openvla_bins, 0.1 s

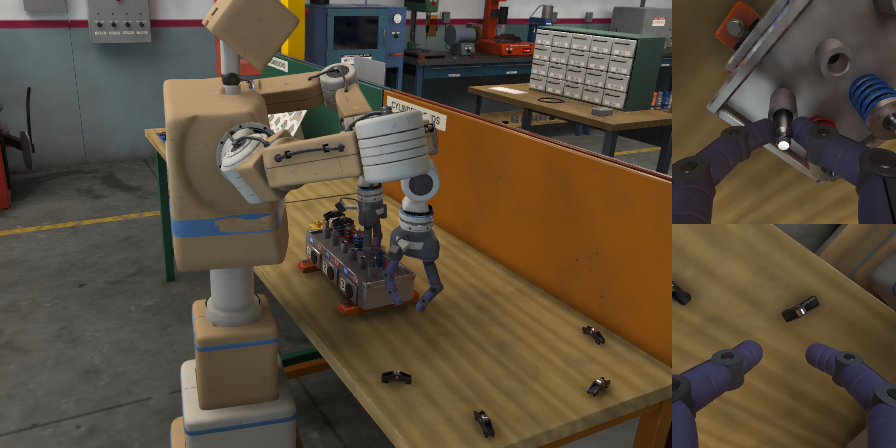R 135 141 1142, -3 93 37, -83 -23 51, 28, tips 0 -22 146, 0 22 146. L 89 80 1476, 7 94 34, 34 -34 88, 7, tips 0 12 146, 0 -12 146. Base. Camera 750, 3 -93 -37

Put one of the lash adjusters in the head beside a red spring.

128 128 128 128 128 128 55 128 128 128 128 128 128 128 128 128 128 128 128 0 128 128 128 128 128 128 128 128 128
